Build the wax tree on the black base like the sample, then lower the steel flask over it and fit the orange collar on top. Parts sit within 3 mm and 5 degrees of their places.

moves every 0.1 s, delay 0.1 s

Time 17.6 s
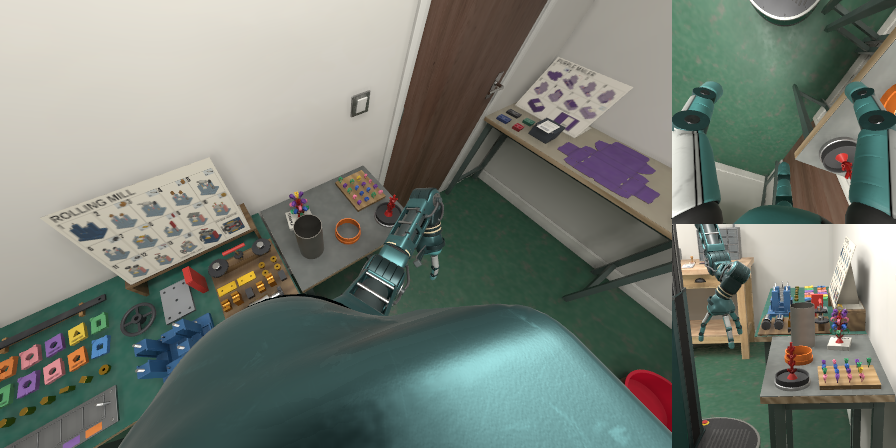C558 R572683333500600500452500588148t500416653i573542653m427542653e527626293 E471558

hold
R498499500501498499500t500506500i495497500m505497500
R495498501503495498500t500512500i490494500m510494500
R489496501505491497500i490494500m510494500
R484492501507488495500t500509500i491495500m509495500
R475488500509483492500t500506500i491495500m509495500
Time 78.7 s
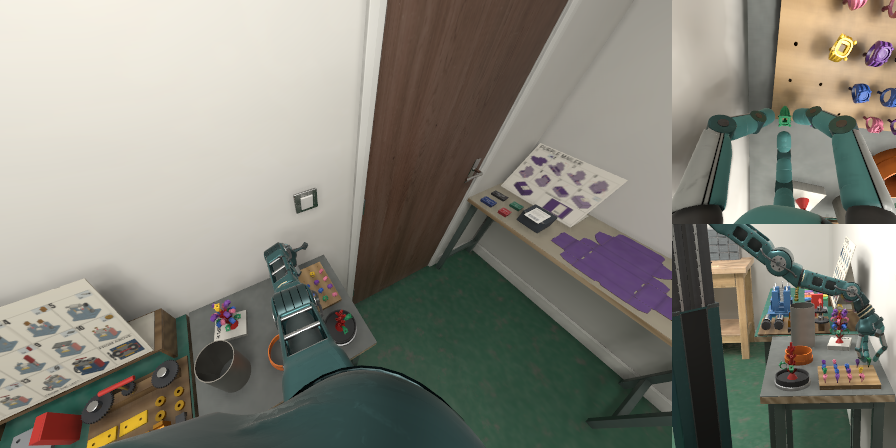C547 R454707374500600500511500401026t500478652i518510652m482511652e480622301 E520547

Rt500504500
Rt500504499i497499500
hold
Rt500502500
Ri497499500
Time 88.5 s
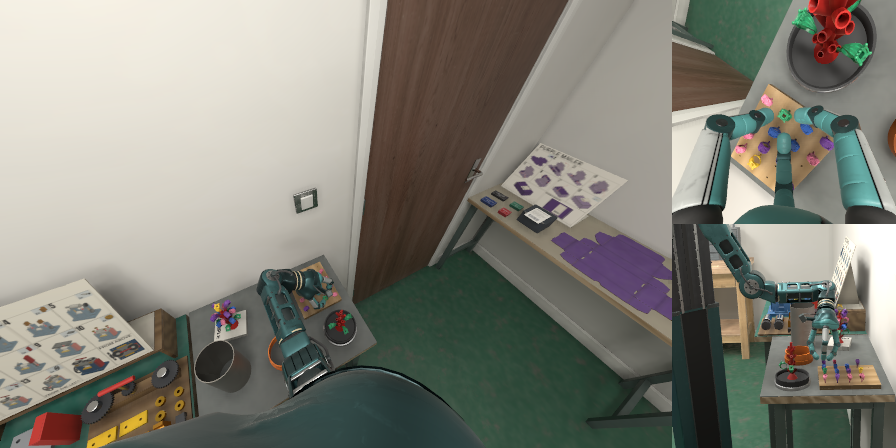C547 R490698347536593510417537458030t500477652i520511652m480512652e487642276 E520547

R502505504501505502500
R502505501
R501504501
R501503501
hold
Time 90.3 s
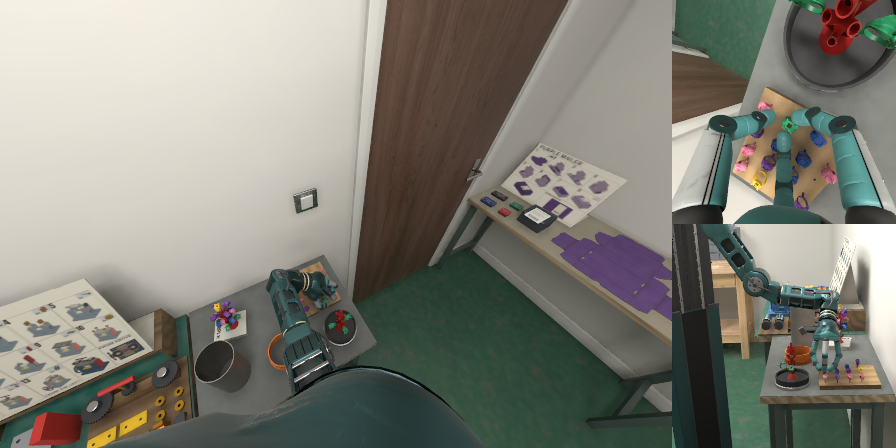C547 R493707349533594509413534463023t500480652i517510651m483510651e487640281 E520547

hold
R500500500
hold
Ri497498500m503499500
hold
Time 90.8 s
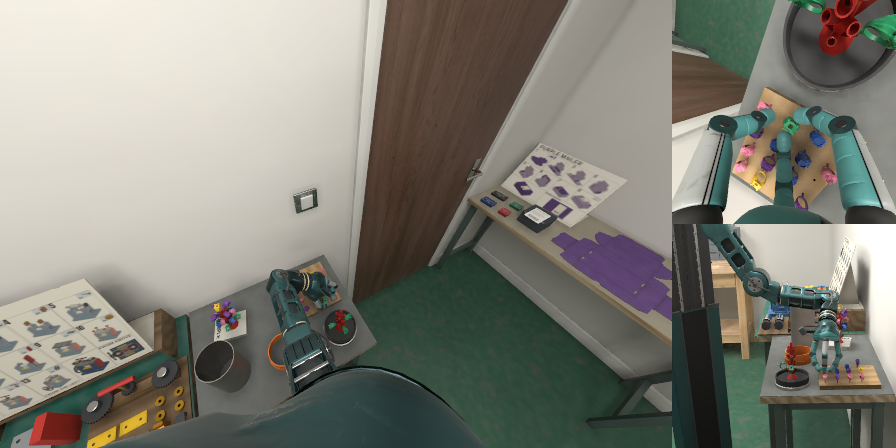C547 R493707349533594509414534463026t500479653i519511653m481511653e487640281 E520547

hold
Ri497498500m503498500
hold
hold
Rm502499500
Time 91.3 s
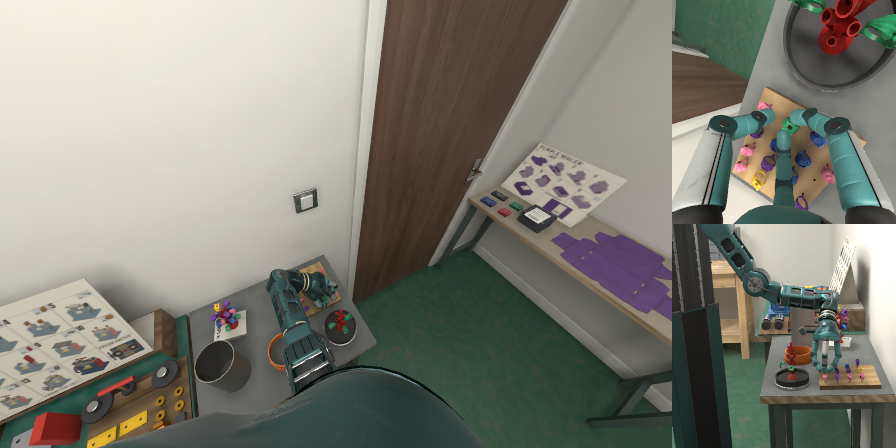C547 R493707349533594509414534463021t500479653i515509653m485509653e487640281 E520547

Ri498499499m503498499
Ri497498498m504498499
Rm504498498
Ri496498498m504498498
hold
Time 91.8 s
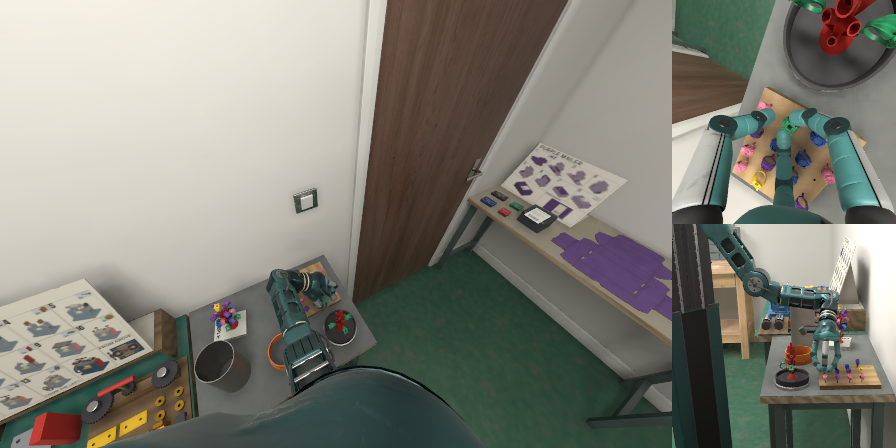C547 R493707349533594509414534463019t500479653i514508653m486508653e487640281 E520547

hold
R500500500501500500500
R500500499502500501500
R501500499
R501500499502500501500
R501500499502500501500
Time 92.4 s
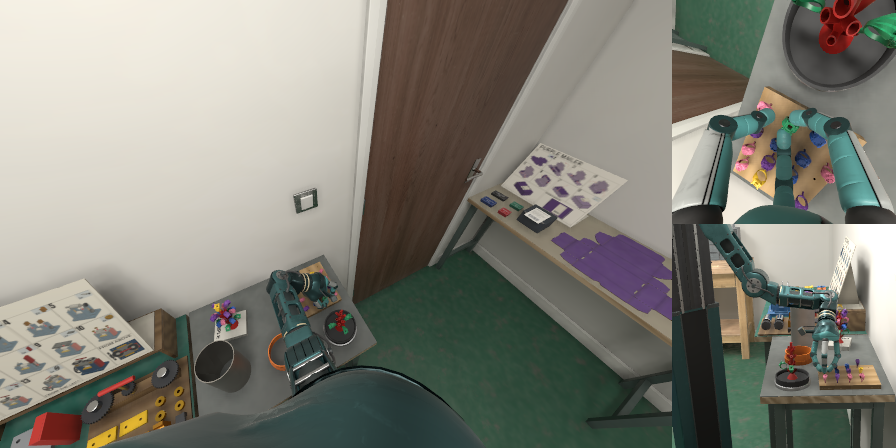C547 R493707349532594511413534464019t500479653i514508653m486508652e488641280 E520547

R500500499502500501500
R500498500
R500497500
R500495499
R500492499
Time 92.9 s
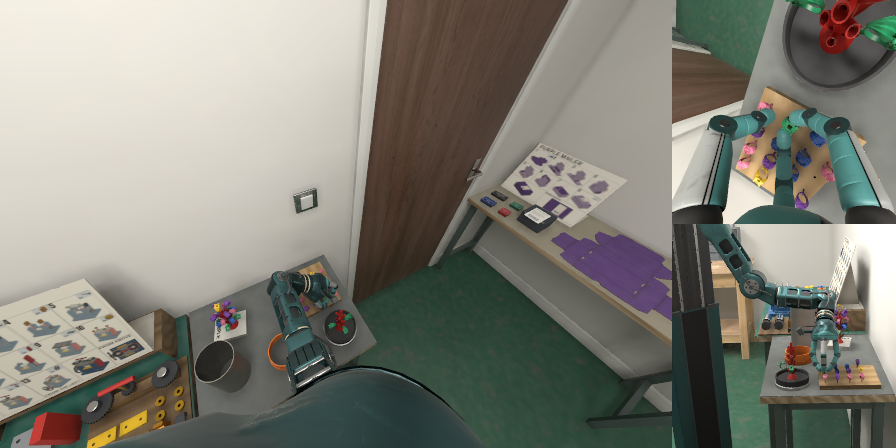C547 R493706349531594513413534465019t500479653i514508653m486508652e489642278 E520547

R501487499
R501484500
R500487500502503502500
R499491500504507504500
R499496500507510506500
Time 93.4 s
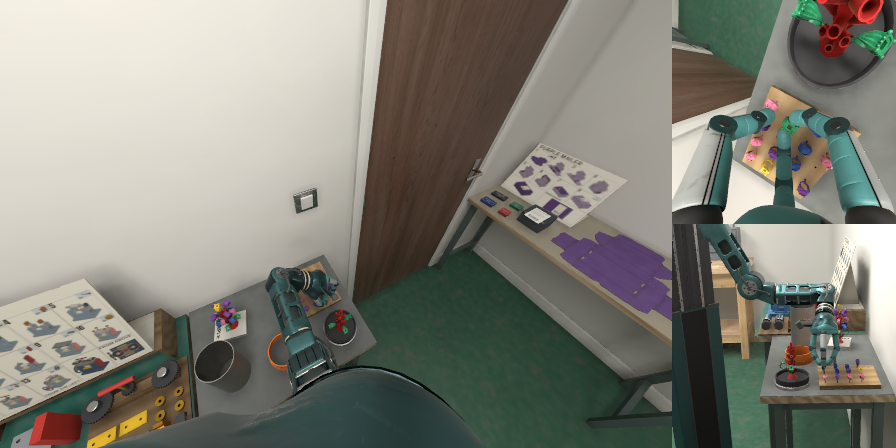C547 R493700349531594514412533466019t500479653i514508653m486508652e489643276 E520547

R499498499509513508500
R500500499512517510500
R500500499513520511500
R501500499515524512500
R501499499517526513500
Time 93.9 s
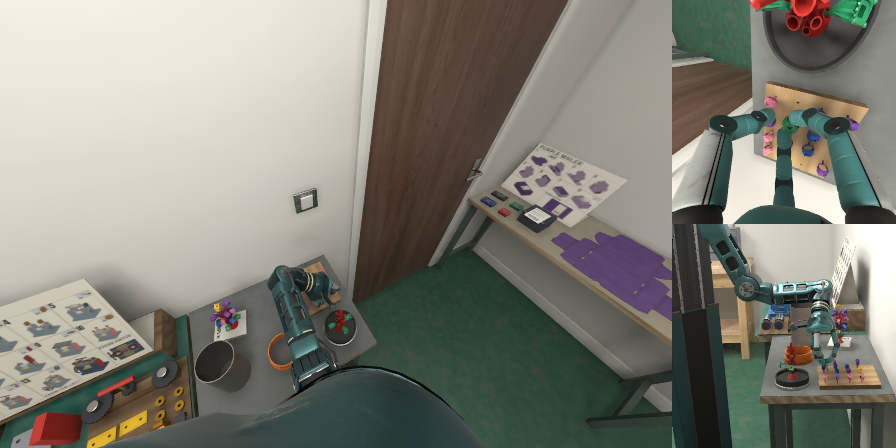C547 R492699349520595525402521500019t500479653i514508653m486508652e492644274 E520547

R502499498518528512500
R503499498518529512500
R503498498518529512500
R503499498517529511500
R502499498518529511500
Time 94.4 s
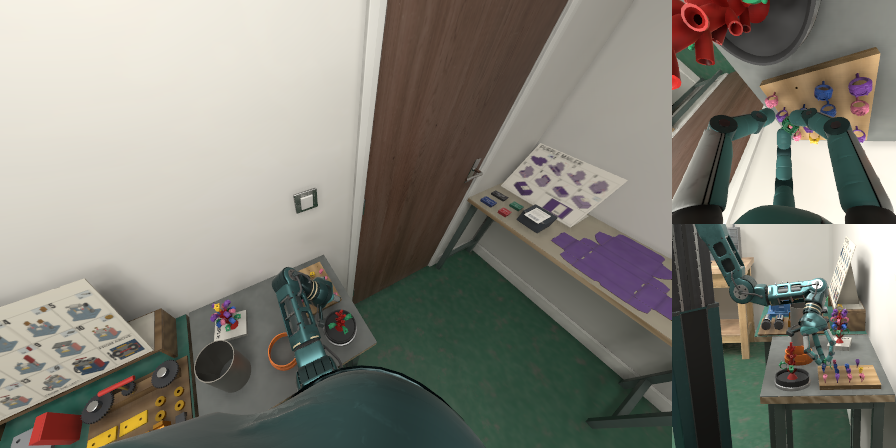C547 R493698348517588544411495545019t500479653i514508653m486508652e494646271 E520547

R501500498518529510500
R500501497518530510500
R500501497517530510500
R501500496517530510500
R501499496516530510500
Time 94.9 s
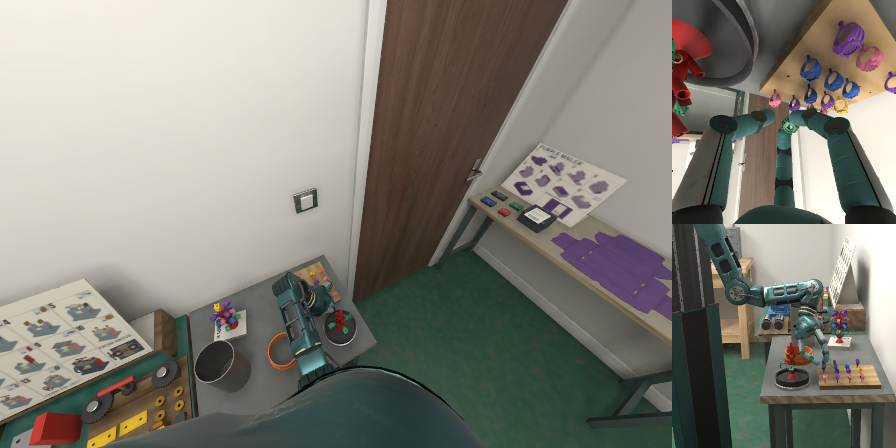C547 R494698348529576558448462576019t500479653i514508653m486508652e495647267 E520547

R502499497515531510500
R502498497515532510500
R503498496514532510500
R503498495512532510500
R503498495511533510500
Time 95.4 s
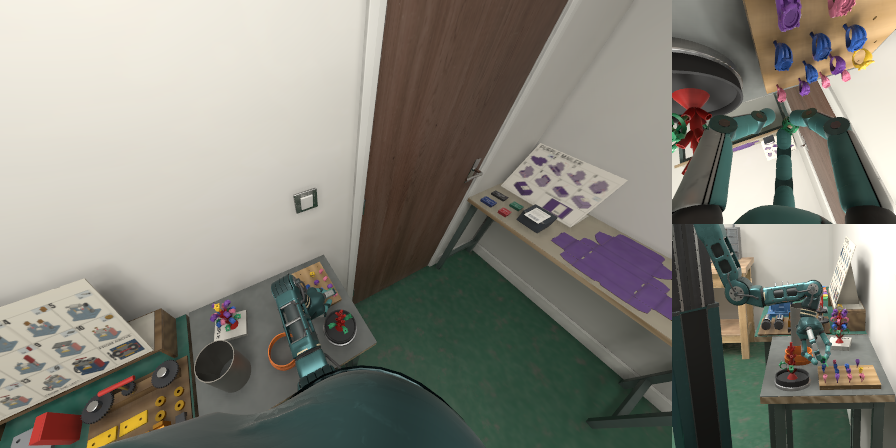C547 R495697345549567556501436577019t500479653i514508653m486508652e495647267 E520547

R502497496511534510500
R501498497510534510500
R501498497509534510500
R501498496509533509500
R501497497508533509500
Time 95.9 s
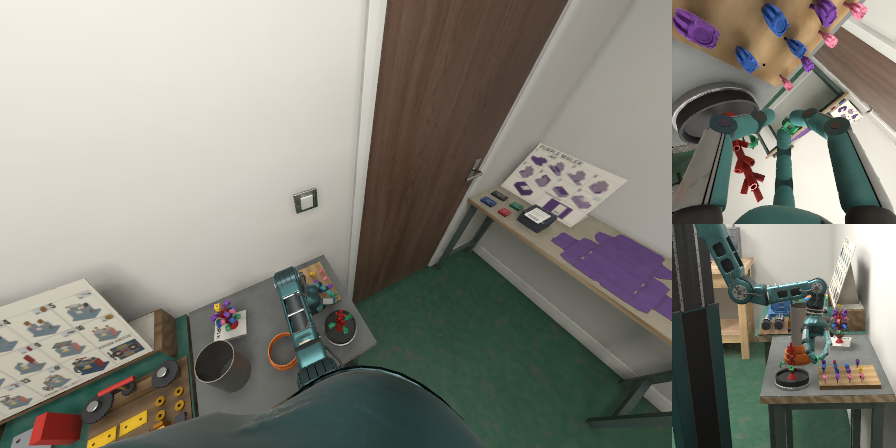C547 R497697343564569533552429548019t500479653i514508653m486508652e494646271 E520547

R503498497507534509500
R504498497507535509500
R504499496507535509500
R504499496506534509500
R505499497505534509500
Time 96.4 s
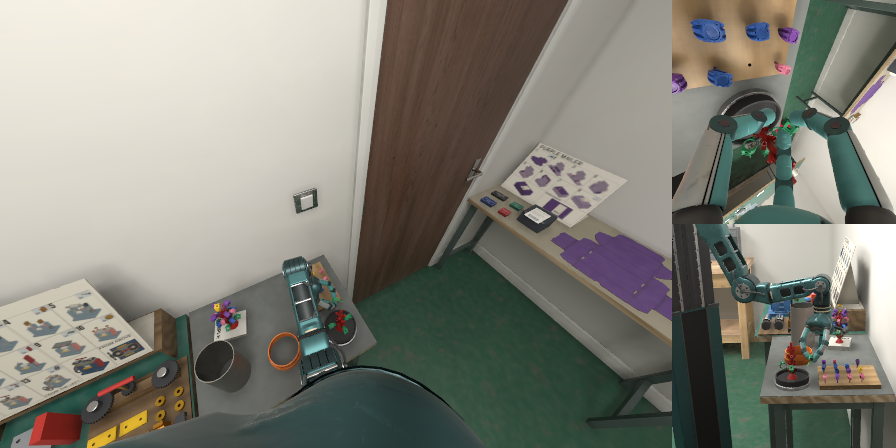C547 R498696340564577503577436498019t500479653i514508653m486508652e495644275 E520547

R504498497505534508500
R503498498505534509500
R503499499504534509500
R502499500503532509500
R501499501503529508500
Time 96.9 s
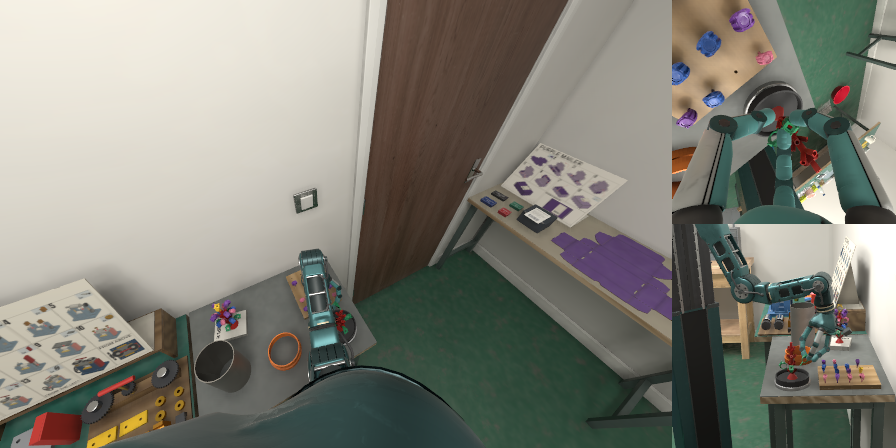C547 R499695338541587474567452443019t500479653i514508653m486508652e500643279 E520547

R500499502503524507500
R500499502502519506500
R500499501501515504500
R500500501501511503500
R501502499501506502500
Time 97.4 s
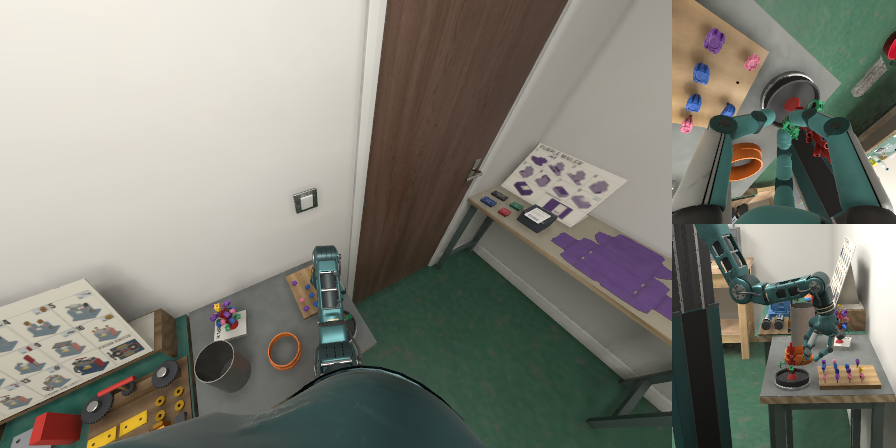C547 R499695339521592466547460422019t500479653i514508653m486508652e502643279 E520547

R502504497501503501500
R502503497
hold
R500500500500500500500
hold
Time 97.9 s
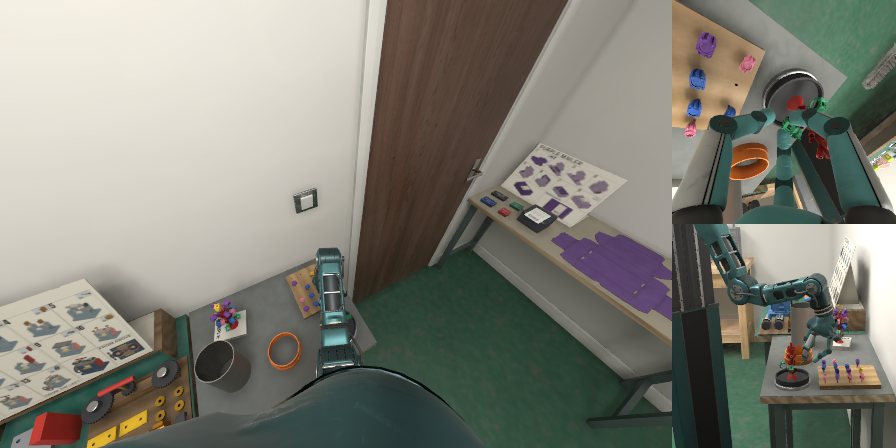C547 R499696338517592466543462418019t500479653i514508653m486508652e503644278 E520547

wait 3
R500504499497501498500
R501508499495501496500
R501508498496500496500
R502507497498500498500
R502505496
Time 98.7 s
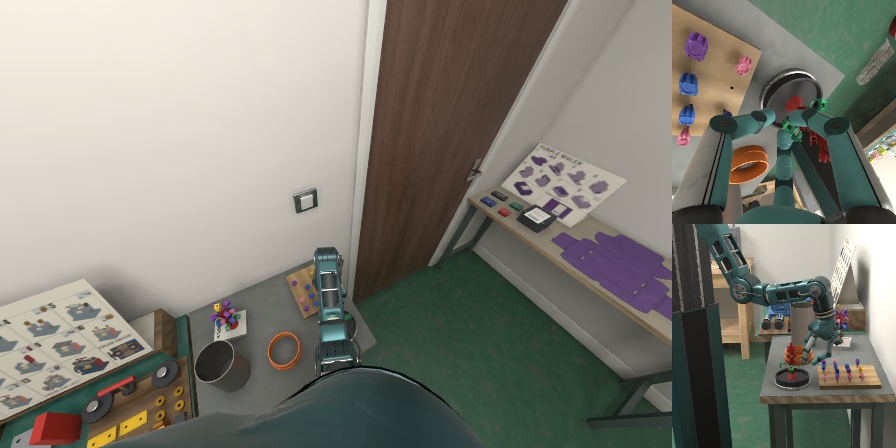C547 R499698338520590461541456420019t500479653i514508653m487508652e502643280 E520547

R502504496
hold
R501501499
hold
hold
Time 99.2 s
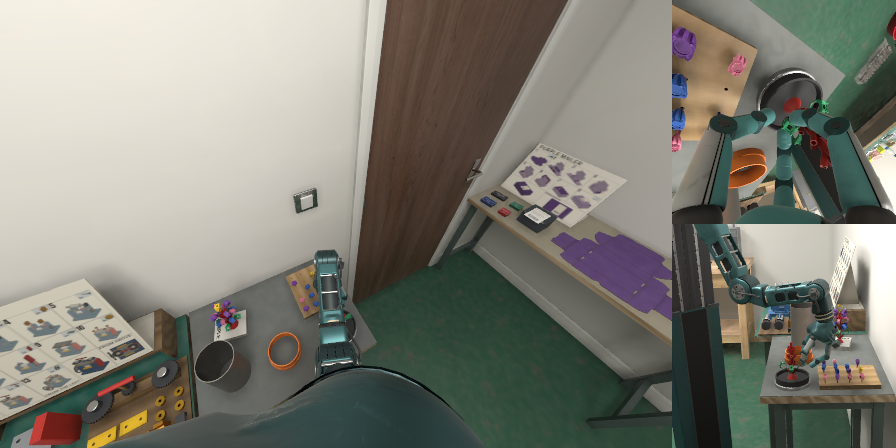C547 R500700336521590461540456420019t500479653i514508653m486508652e502643279 E520547

R501502499
R501504497
R502505496
R501503497
hold
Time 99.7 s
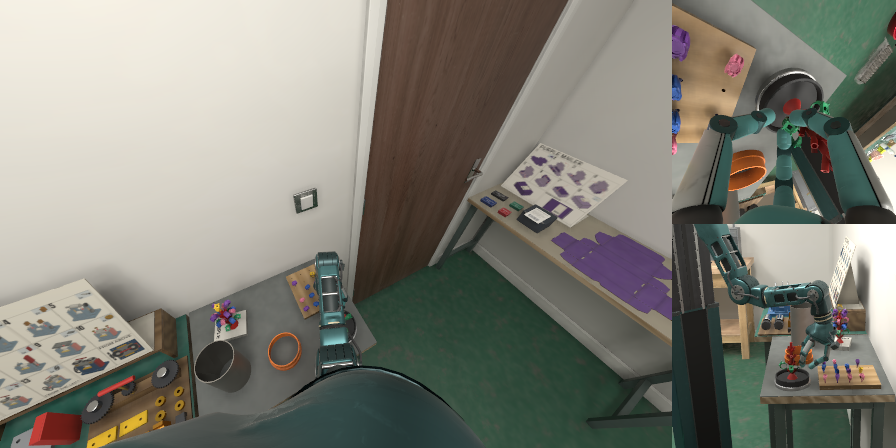C547 R501702335521590461540456420019t500479653i514508653m487508652e503644278 E520547

R500500500
hold
hold
R501501499
hold
